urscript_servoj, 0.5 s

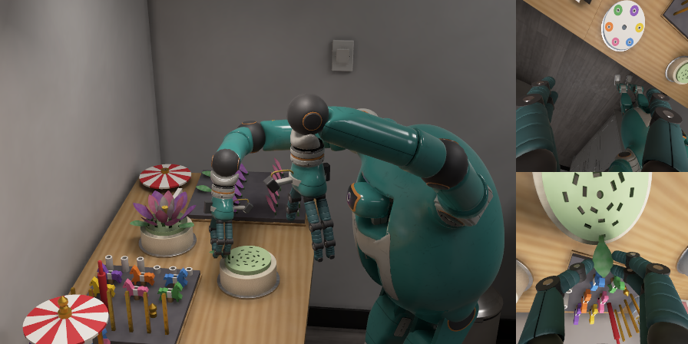R joints 78 52 -53 101 -101 88 153, 512 -123 113, 19 16 -97, 0 99 17, 24, tips 0 -20 145, 12 22 146, -12 20 146. L joints 141 67 -109 52 -60 114 -79, 489 375 440, 0 1 -100, 0 -100 -1, 126, tips 0 75 145, 12 -74 147, -12 -74 147. Torso joints 474. Base. Camera 983 1431 1148, -32 -84 -45, -93 36 -2
servoj([1.3676, 0.9146, -0.9217, 1.7709, -1.7628, 1.5353, 2.6790]) # right
rq_move(206) # right
set_thumb([0.000, -0.020, 0.145]) # right
set_index([0.012, 0.022, 0.146]) # right
set_middle([-0.012, 0.020, 0.146]) # right
servoj([2.4589, 1.1745, -1.9023, 0.9120, -1.0424, 1.9894, -1.3739]) # left
rq_move(0) # left
set_thumb([0.000, 0.075, 0.145]) # left
set_index([0.012, -0.074, 0.147]) # left
set_middle([-0.012, -0.074, 0.147]) # left
set_torso([0.474])
set_base([0.000, 0.000, 0.0000])

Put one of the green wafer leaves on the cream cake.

servoj([1.3622, 0.8999, -0.9356, 1.7661, -1.7849, 1.5249, 2.6700]) # right
rq_move(236) # right
set_thumb([0.000, -0.017, 0.144]) # right
set_index([0.012, 0.020, 0.146]) # right
set_middle([-0.012, 0.018, 0.145]) # right
set_base([0.000, 0.000, -0.0001])
